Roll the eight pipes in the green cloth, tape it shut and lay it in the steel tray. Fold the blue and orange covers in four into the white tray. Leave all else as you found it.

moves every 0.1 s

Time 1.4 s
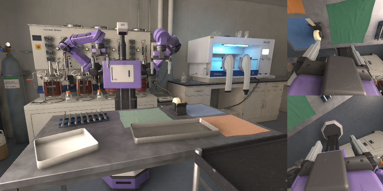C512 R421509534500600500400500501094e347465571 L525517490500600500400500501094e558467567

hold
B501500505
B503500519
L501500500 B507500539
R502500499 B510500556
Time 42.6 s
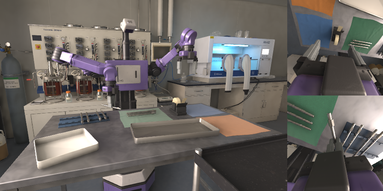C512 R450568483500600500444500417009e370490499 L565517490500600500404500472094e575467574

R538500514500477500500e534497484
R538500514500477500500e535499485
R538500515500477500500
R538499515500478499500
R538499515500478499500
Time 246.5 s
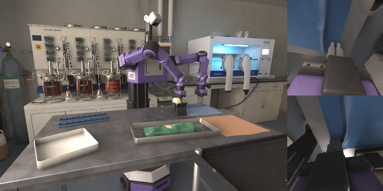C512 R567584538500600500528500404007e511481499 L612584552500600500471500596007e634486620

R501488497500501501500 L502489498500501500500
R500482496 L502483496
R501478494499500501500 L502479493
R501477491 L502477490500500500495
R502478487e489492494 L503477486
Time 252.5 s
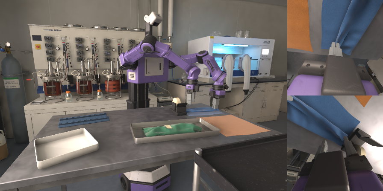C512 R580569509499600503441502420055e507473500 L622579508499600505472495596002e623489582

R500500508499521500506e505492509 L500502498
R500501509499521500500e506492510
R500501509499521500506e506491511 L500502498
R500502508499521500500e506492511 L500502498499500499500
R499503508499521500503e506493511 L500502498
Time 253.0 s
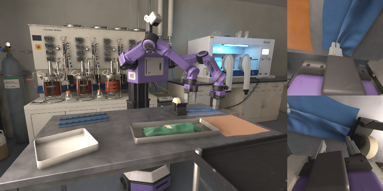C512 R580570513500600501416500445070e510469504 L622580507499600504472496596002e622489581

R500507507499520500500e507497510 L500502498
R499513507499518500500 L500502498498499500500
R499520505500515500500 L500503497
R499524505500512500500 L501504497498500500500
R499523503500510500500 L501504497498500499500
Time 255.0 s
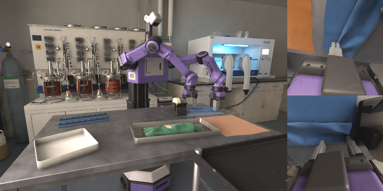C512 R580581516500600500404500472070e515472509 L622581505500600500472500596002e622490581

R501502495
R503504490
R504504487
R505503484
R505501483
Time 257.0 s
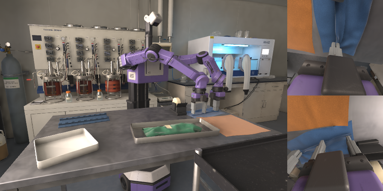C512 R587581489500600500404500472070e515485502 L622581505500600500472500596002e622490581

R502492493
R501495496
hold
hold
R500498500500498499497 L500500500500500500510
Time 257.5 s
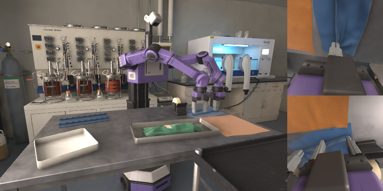C512 R588579488500600500404500472070e515485502 L622581505500600500472500596002e622490581

R500495501500496499494 L500499500500500500513
R500491501500494499500
R499489501499492500496 L500498500500500500507
R499489501499490500500e495496496 L500497501
R499489502500488500496e495496496 L500496501499500500504
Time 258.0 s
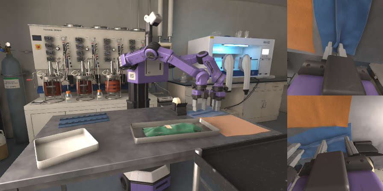C512 R588575488501600499408500462056e514483502 L622581505500600500472500596026e622490581

R499491503500486500500e495497496 L499495501
R498492503500484500496e496496497 L499494501
R497494504500481500500e497498496 L499493501500499500500
R497495504500479500496e496498496 L499493502
R497496504500478500500e495499495 L498493502
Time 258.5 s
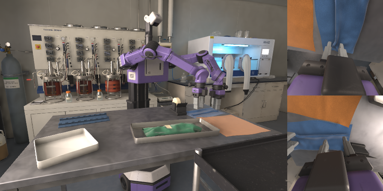C512 R587572490501600500421501439048e511481500 L622578506500600499471501596026e623488582

R497497504500478500496e495500495 L498493503500499500500
R496497504500478501500e495501495 L498492503500498500500
R496498505500477501497 L498492503
R496498505500477500500 L498494503500498501500
R497498505500478500497 L497495504500498500500
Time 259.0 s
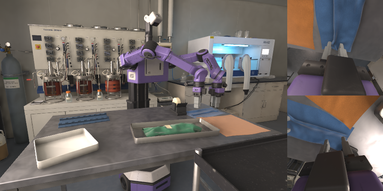C512 R585571491501600500446500416038e509481498 L621575507500600499469501595026e623486584

R497499505500478500500 L497496504500498500500
R496500505500478500500 L497496505500498500500
R495500505500477500500 L497497505501498500500
R495500506500477500495 L497498506501497500500
R496501506500477500500e495505494 L495499506500497500500
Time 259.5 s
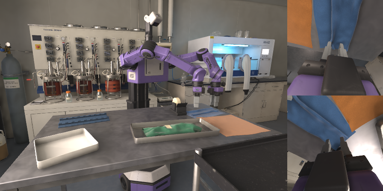C512 R584571494501600500477500403033e507481496 L620574509500600500465500594026e624484585

R495502506500478500500 L495499506500497500500
R496502505500478500500 L496499506500497500500
R495501505499478500496 L496500506500497500500
R496501505500477500500 L496500507500497500500
R495502506500478500500 L495500507500497500500
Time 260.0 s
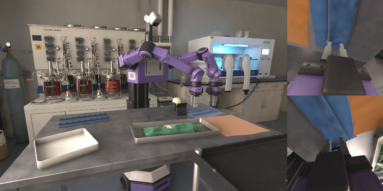C512 R582572496501600500511500401029e505483494 L618574512500600500461500592026e624482587

R495502506500478500500 L495500507
R495503506500478500497e495505495 L495501506500498500500
R496507506500481500500e497509495 L495505507500498500500
R496513505500484500500 L496509507
R496515504500490500500 L496512506e503506502
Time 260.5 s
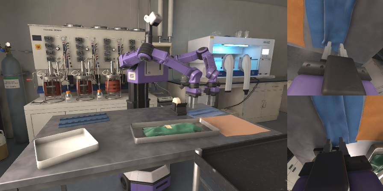C512 R580574498501600500537500407026e503485492 L616575514500600499458501591026e625481589

R497515503500494500500 L497512505
R498509502500497500500 L498508503
hold
R500501501
hold
hold
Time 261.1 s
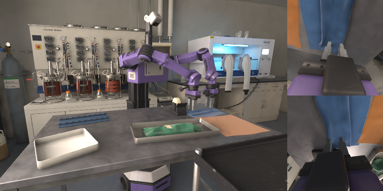C512 R580578499501600500542500409026e504487492 L615578516500600500458500591026e626483589

R500502500 L500502500
R500504500 L499504501
R500508500 L499508501
R500510500 L499510502
R500510500 L499510502
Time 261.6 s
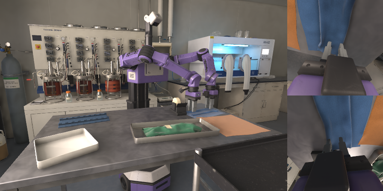C512 R580580499501600500542500409026e504488492 L615580516500600500458500591026e626484588

R500508500 L499508502
hold
hold
L500500500
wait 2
R500501500
R500502500 L500501500
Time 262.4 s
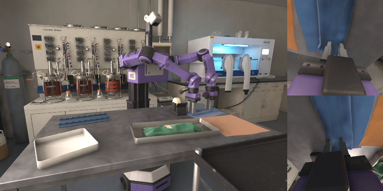C512 R580583499501600500542500409026e505489492 L615582517500600500458500591026e626485588

R500503500 L500502500
R500503500 L500503500
R500503500 L500503500
R499503500 L499503500
R499503501500500500497 L499503500500500500497
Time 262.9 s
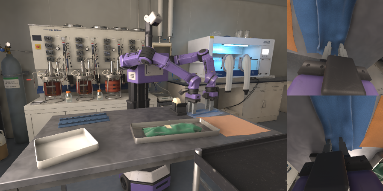C512 R580584499501600500542500409026e505490492 L615584516500600500458500591026e626485588

R500503501 L499503500
R500503500500500500494 L500503500500500500495
R500503500 L500503500
hold
L501503500
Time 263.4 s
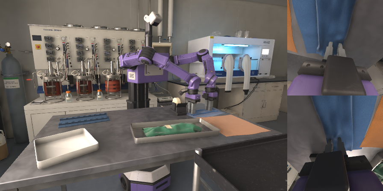C512 R580584499501600500542500409018e505491492 L615584517500600500458501591018e625486587

R500503500500500500497 L501503500500499501497
hold
hold
L501503500500500500500
R500503499500500500496 L501503500500500500496
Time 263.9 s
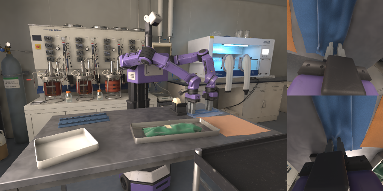C512 R579584500501600500542500409013e505491492 L615584517500600499458500591013e626486588

hold
hold
L501502499
R501502499500500501497 L501503499500500500497
R501503499500500501506 L501503499500500500497
R501503499500500500490
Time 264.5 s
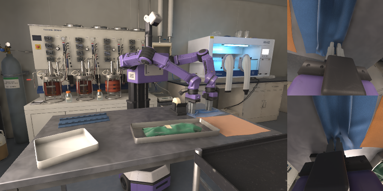C512 R580584500500600500542500409004e505491492 L615584517500600499458500591011e626486588

R500503499500500500495
R500503499500500500507 L501502500500500500497
R501501499 L501501499
hold
hold
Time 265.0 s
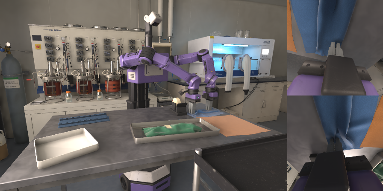C512 R580584499500600500542500409007e505491492 L615584516500600500458500591006e626486588

hold
R500501500 L500501500
R500501500500500500497 L500501500500500500503
hold
R500502500500500500506 L500502500
hold
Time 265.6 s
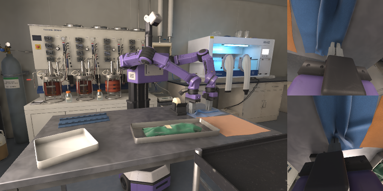C512 R580584499500600500542500409002e505490492 L615584516500600499458500591007e626486588

hold
R498502499
R496502498
R494502497
R494502496
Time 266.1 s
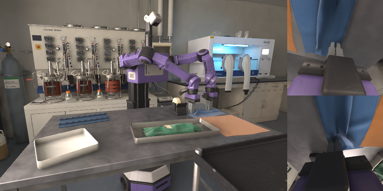C512 R579584499501600500542500409006e505490492 L615584516500600499458501591007e626486588

R493502496
R494502496500500500506 L501502500500500500506
R496503496 L501502499
R499503496500500500506 L502502497500500500506
R500502495 L502502497
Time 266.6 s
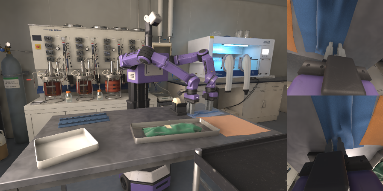C512 R577584498501600500542500409017e503489491 L615584516500600499458501591018e625486587

R501503496500500501506 L503502496500500500505
R501503495 L503502496
R501503496500500501505 L503502496500500500506
R502503495 L502502496
R502503496500500500507 L502502496500500500506
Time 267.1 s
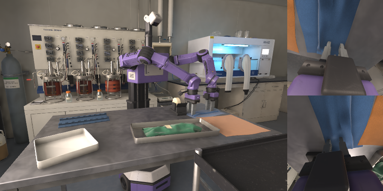C512 R578584496500600500542500409033e504490491 L616584515500600499458501591034e625486586

R502502495 L503502496
R501503496500500500506 L503502496500500500505
R501503495 L503502496
R501503496500500500506 L502502496500500500506
R502502495 L502502496
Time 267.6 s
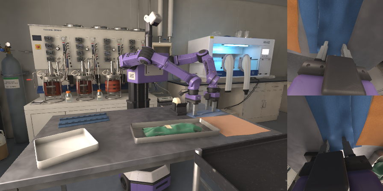C512 R578584495501600500542500409044e504491491 L617584513500600499458500591045e625487585

R502502495500500500506 L502502496500500500505
R502503495 L503502496
R502503496500500500506 L503502496500500500506
R502503496 L503503496
R502502496500500500506 L502502497500500500505
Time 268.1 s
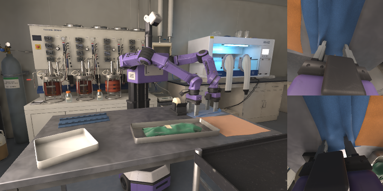C512 R579584493501600500542500409060e504491491 L617584511499600499457500590061e624487584

R501503495 L502502496
R501503495500500500506 L502502496500501500506
R501503495 L502502496
R502503495500500500506 L502502496500500500505
R502502495 L503502496
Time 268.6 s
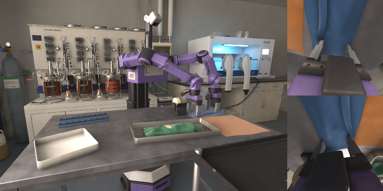C512 R580584491501600500542500409072e504492491 L618584510499600500458500591072e623488583

L503502496
R501503497
hold
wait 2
R500501499 L500501499
R500499498 L501499498
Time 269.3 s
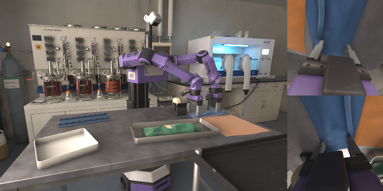C512 R580584491501600500542500409072e505492492 L618584509499600500457500590072e623488582

R501497497 L502497495
R502494496 L504495493
R502490496 L504491491
R502487497 L504488492
R501484498 L502484494
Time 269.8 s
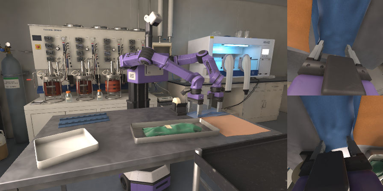C512 R581582490501600500542500409072e504491492 L620582507499600500458500591072e622488581

R501481500 L501481497
R501482502 L501481499
R501485502 L500484500
R500491502 L500491501
R500496501
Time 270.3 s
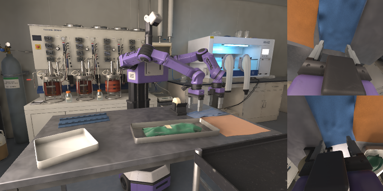C512 R581575490501600500542500409072e504487492 L620575506499600499458500591072e622484582

hold
L500500500
hold
hold
R502500501500504500500 L500498501
R503499501500508500497 L501497501
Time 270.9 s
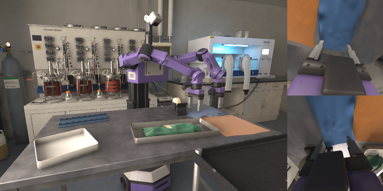C512 R581574490501600500541500409072e504487492 L620574506499600500458500591072e622484582

R506499502500514501500e507501505 L503495503
R507498502500518501500e507500506 L505494504
R509498503500521500500e510500507 L505492505500500499500
R509498504500521500500e509498508 L505492504
R509498503500522500500e509498508 L505491504
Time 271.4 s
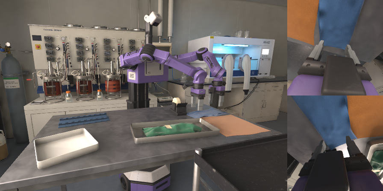C512 R585574491500600500517500401069e507486494 L622572507500600499458501591072e623482584

R508498504500522500500e509498508 L505492505
R508498503500522500497 L506491506
R509499504500522500500 L507491507500501500497
R509500503500522500500 L508490508
R510500504500522500500 L508490510
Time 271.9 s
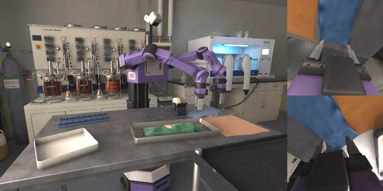C512 R588573492500600500484500401066e511486498 L625568510500600499458501591069e624480588

R510501504500521500500 L508489511501501500500
R510501504500521500500 L509488512e506497514
R510502504500522500497 L510488513
R511503504500522500500 L511488515500501500496
R511503505500522500500 L511487516
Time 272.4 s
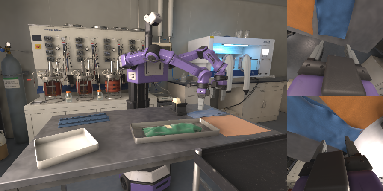C512 R592574494500600500456500410063e516487503 L628563514500600500459500591068e627478594

R511503505500522500500e510508510 L512486518500501500500
R511503504499522500500e509510509 L512486518500501500500
R511504504499521500500e509510510 L512486519500502500497
R511504504500521500497 L512486518
R511505504500521500500 L513486519
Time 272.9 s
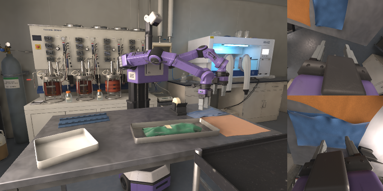C512 R597575495499600500429499429063e520490507 L633558522500600499461501592062e629476603

R511505504500521500500 L512486518501501500500
R510507504500519500500 L511487516
R508510503500515499500 L508491512
R504514502500510499500 L505494508500501500500
R502514501 L502497504
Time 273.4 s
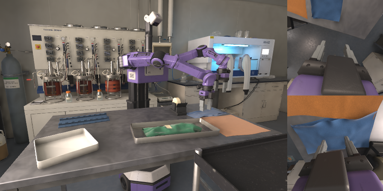C512 R602579497500600500412500453060e524496512 L638552529500600500462500593062e630474609

R500512500
R500507500
L500500500
R500501500
hold
hold
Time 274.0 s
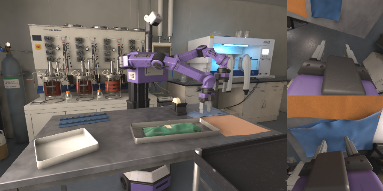C512 R602582497500600500411500454060e525498513 L639552529500600500463500593062e630474610

hold
R500501500
R500503500
R500504500
R500504500
R500504500
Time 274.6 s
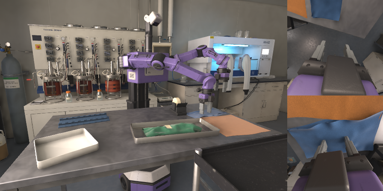C512 R602584497500600500411500454060e525499513 L639552529500600500463500593062e630474610

R500504500
R500504500
R500504500500500500494
hold
hold
hold
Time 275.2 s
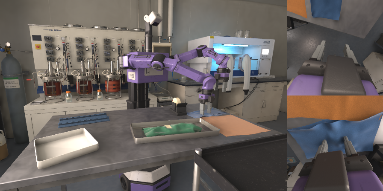C512 R602584497500600500411500454054e525500514 L638552529500600500463500593062e630474610

R499504500500500500496
hold
R499504500500500500495
hold
R500503501500500501495
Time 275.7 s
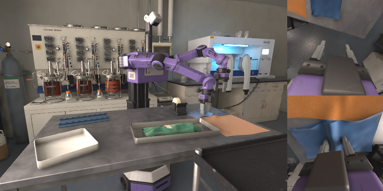C512 R602584497500600500411500454046e525499513 L639552529500600500463500593062e630474610

hold
R500504501500500500496
hold
R499503500500500500495
hold
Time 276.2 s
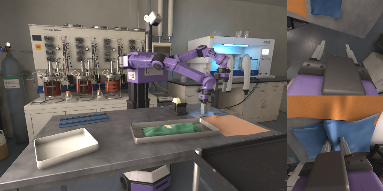C512 R602584497500600499411500454033e525499513 L638552529500600500463500593062e630474610

R500504500501500501496
hold
R499503500500500500495
R499503500500500500500
R499504500500500500495
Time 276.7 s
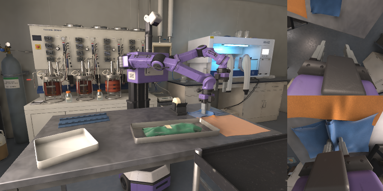C512 R602584497500600500411500454025e525499513 L639552529500600500463500593062e630474610

hold
R499503500500500500495
hold
R499503500500500501494
R500504500
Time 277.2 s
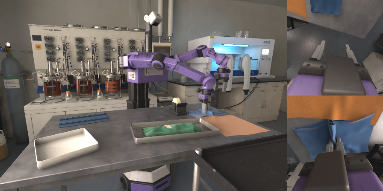C512 R602584497500600500411500454013e525499513 L639552529500600500463500593062e630474610

R500504500500500501495
hold
R499503500501500500497
hold
R499504500
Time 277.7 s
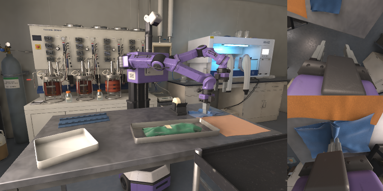C512 R602584497500600500411500454003e525500514 L639552529500600500463500593062e630474610

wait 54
R499505500
hold
hold
R499501500
R498500501
R496498505
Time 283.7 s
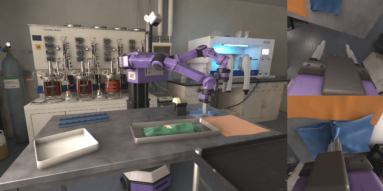C512 R602584497500600500411500454003e525500514 L639552529500600500463500593062e630474610

R494495510
R492492517
R490490521
R490488522
R490486520
